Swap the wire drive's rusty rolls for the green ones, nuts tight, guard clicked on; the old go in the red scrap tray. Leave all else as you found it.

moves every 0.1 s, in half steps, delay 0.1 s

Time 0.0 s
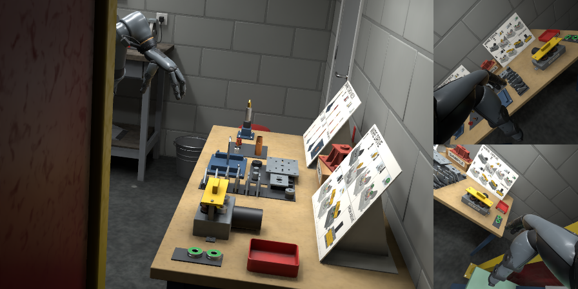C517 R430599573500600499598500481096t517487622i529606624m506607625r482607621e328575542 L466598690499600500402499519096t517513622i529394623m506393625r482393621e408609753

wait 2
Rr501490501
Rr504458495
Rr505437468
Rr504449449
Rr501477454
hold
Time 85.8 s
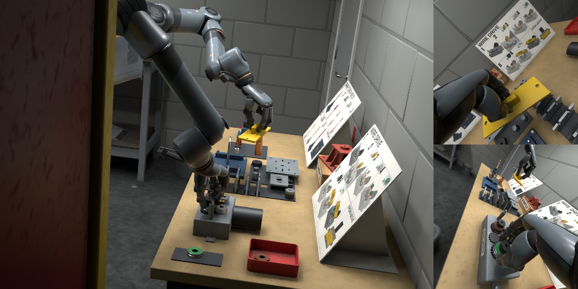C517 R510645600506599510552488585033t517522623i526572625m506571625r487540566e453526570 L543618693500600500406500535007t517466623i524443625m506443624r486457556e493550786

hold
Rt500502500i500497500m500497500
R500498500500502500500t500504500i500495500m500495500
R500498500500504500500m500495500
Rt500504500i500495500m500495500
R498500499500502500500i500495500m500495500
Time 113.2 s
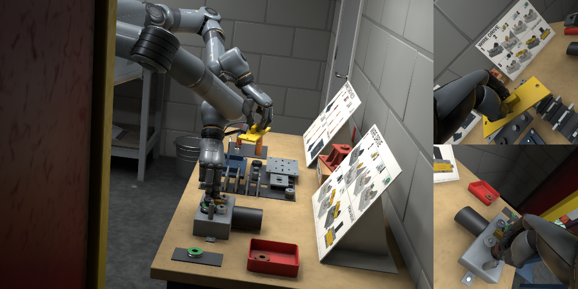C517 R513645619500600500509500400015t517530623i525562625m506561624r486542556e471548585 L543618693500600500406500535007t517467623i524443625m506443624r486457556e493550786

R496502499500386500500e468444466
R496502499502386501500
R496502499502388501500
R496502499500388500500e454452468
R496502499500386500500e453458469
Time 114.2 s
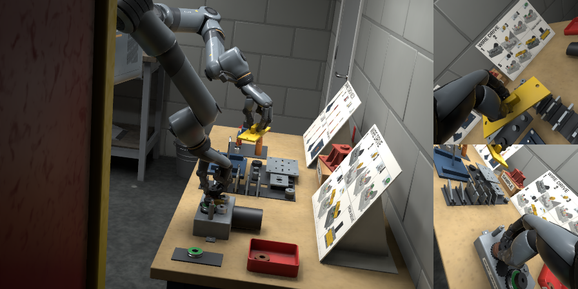C517 R512645619501600499585500553015t517530623i525562625m506561624r486542556e456524573 L543618692500600500406500535007t517467623i524443625m506443624r486457556e493549786

R497502500500474503500
hold
hold
R497502500502500501500t504531487i499482493m500484492
Rt501511497i499494498m500494498
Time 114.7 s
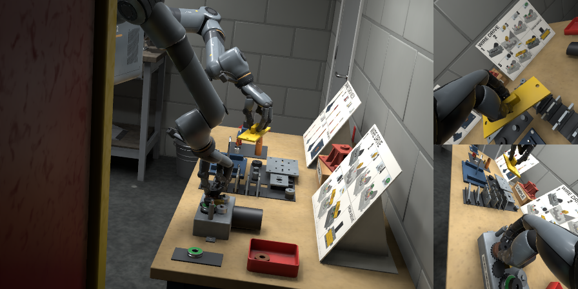C517 R512645619500600499574500567015t517530623i525562625m506561624r486542556e461520579 L543618693500600500406500535007t517467623i524443625m506443624r486457556e493550786

R497502500500498500500t500499500i500501500m500501500
R497502500500496500500t500499500i500501500
R497502500502496501500t500499500i500502500m500502500
R497500500502502501500t500499500i500502500m500502500
R498494499500528500500t500496500i500505500m500505500r500499502
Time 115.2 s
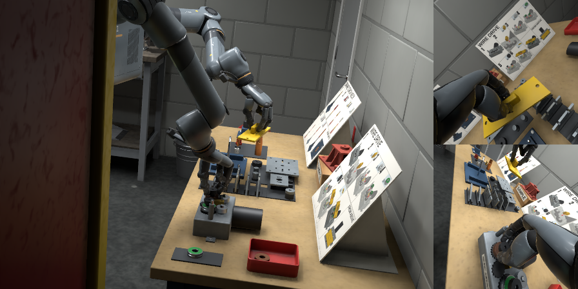C517 R512645619500600500573500569021t517527623i525565625m506564625r486542556e461520579 L543618693500600500406500535007t517467623i524443625m506443624r486457556e493550786

R501486498500558500500t500494500i501508500m500509500r500499505
R498486499502586501500t500496500i501505500m500507500r500499505
R497490498500604500500m500503500r500499506
R498494493500612500500r500499505e475576463
R502496497500614497500r500499504
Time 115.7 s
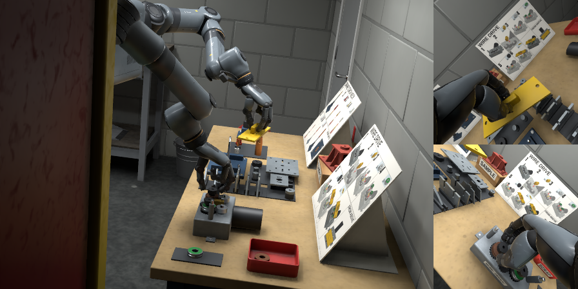C517 R511643618499600500600501506033t517522623i526571625m506572625r487541563e449530567 L543618693500600500406500535007t517467623i524443625m506443624r486457556e493549786

R504498505498614499500
R502500507498612499500t500501500r500500501
R502500504498612499500
R500500503500612500500r500500501
R499500502500614500500
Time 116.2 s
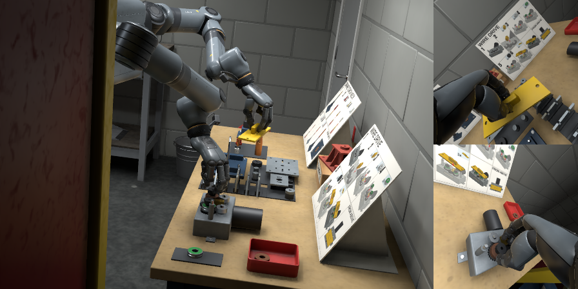C517 R512642618500600500555500416033t517522623i526571625m506571625r487540566e460545572 L543618693500600500406500535007t517467623i524443625m506443624r486457556e493549786

R500502503499612502500
R502502504499610502500
R502502504499610502500e530530543
R502500501499612502500e526504535
R503498500500612500500e518506526
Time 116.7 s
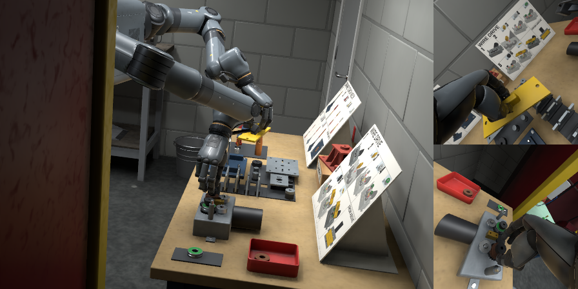C517 R512643619500600500464500407032t517523623i526571625m506571625r487540567e469558584 L543618693500600500406500535007t517467623i524443625m506443624r486457556e493550786

R503500500500612500500e504510511
R501500498500612500500
R501500498500612500500
R501500498501612498500
R500500497501612498500
